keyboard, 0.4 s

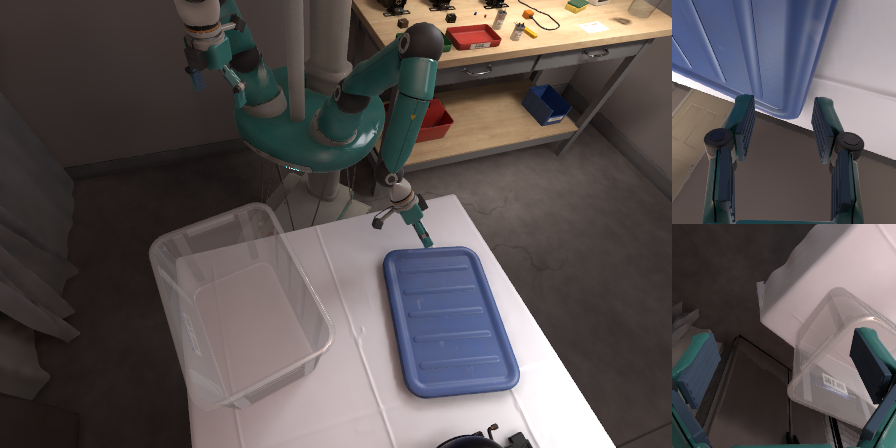R -222 505 670, 0 100 0, 89 0 -46, 96. L 298 846 547, 55 78 -29, -10 40 91, 45. Camera 934, 5 82 57, 100 -6 0

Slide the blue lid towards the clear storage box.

L> d1 f5 s1 i1 e1
